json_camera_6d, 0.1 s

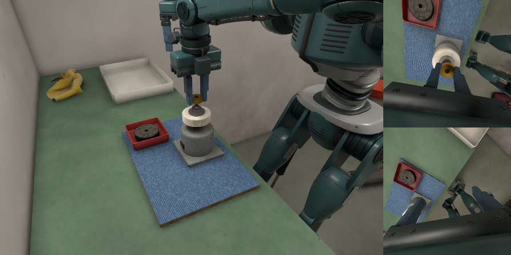R -47 -271 819, 4 83 56, 33 -54 77, 110. L 13 -76 660, 3 83 56, 91 -26 33, 29. Base. Camera 489, -3 -83 -56
{"right": {"position": [-0.047, -0.271, 0.819], "rotation": [-0.941, -0.155, 0.299, 0.334, -0.543, 0.770], "gripper": 0.110}, "left": {"position": [0.013, -0.076, 0.660], "rotation": [-0.419, -0.501, 0.757, 0.908, -0.258, 0.332], "gripper": 0.029}, "base": [0.000, 0.000, 0.000]}

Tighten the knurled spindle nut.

{"right": {"position": [-0.048, -0.271, 0.819], "rotation": [-0.941, -0.154, 0.300, 0.335, -0.543, 0.770], "gripper": 0.110}, "left": {"position": [0.013, -0.076, 0.660], "rotation": [-0.418, -0.501, 0.758, 0.908, -0.262, 0.327], "gripper": 0.001}, "base": [0.000, 0.000, 0.000]}
